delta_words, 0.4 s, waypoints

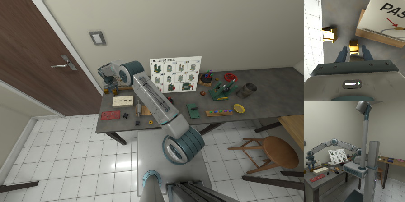R -337 718 558, -1 100 1, 90 1 43, 46. Base. Camera 1565, 0 85 53, 100 0 0

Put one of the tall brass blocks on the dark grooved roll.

R down 14 away 1 tipaway 0 B500500500
